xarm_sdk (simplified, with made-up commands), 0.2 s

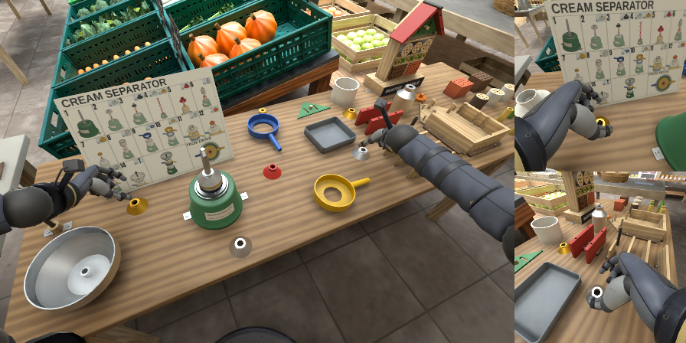R 755 -307 850, 45 35 -82, 61 -79 0, 35, tips 15 12 124, 15 81 125, 7 43 74, -10 40 66, -22 39 60. L 466 398 884, 34 -47 -82, -81 -58 0, 35, tips 15 -12 125, 15 -81 126, 6 -43 74, -10 -41 66, -21 -40 59. Base. Head 6 50. Camera 126 8 1404, 63 6 -77, 10 -100 0
right.set_servo_cartesian([754.5, -307.1, 849.7, -180.0, -34.7, 37.5])
right.set_gripper_position(311)
right.move_thumb(15.1, 12.2, 124.1)
right.move_index(15.3, 81.2, 125.1)
right.move_middle(6.5, 43.4, 74.1)
right.move_ring(-9.8, 40.4, 66.0)
right.move_little(-21.6, 39.5, 59.5)
left.set_servo_cartesian([466.2, 398.1, 884.2, -179.7, -35.1, -54.5])
left.set_gripper_position(309)
left.move_thumb(15.1, -12.1, 124.6)
left.move_index(15.3, -81.0, 125.9)
left.move_middle(6.4, -43.0, 73.8)
left.move_ring(-10.1, -40.5, 65.5)
left.move_little(-21.2, -39.6, 59.2)
base.move(0.0, 0.0, 0.0)
head.move(5.7, 50.4)

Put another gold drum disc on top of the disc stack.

right.set_servo_cartesian([754.7, -307.1, 849.4, -180.0, -34.7, 37.5])
right.set_gripper_position(308)
right.move_thumb(15.0, 12.2, 124.1)
right.move_index(15.3, 80.8, 125.1)
right.move_middle(6.5, 43.4, 74.2)
right.move_little(-21.4, 39.5, 59.6)
left.set_servo_cartesian([466.7, 406.4, 857.0, -179.7, -35.1, -53.0])
left.move_thumb(14.9, -12.2, 124.6)
left.move_index(15.3, -81.2, 125.9)
left.move_middle(6.4, -43.1, 73.9)
left.move_ring(-10.2, -40.5, 65.6)
left.move_little(-20.9, -39.6, 59.3)
head.move(5.6, 50.5)
